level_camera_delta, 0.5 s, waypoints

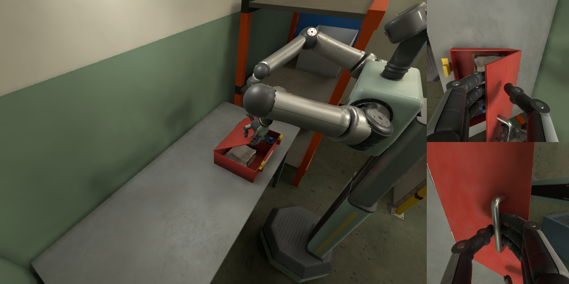R 243 715 936, 15 98 -10, 81 -18 -56, 3, tips 0 -12 145, 23 9 147, 0 8 147, -23 8 147. L 188 719 795, -34 91 26, -73 -42 54, 21, tips 0 20 145, 23 -18 147, 0 -18 147, -23 -19 147. Base. Camera 1016, -1 69 73, 100 1 0

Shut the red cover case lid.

R500499500500500500497t500517492i500490496m500490496r500494497 L500499500500500500501t500500500i500503500m500500500r500500500 B501500500
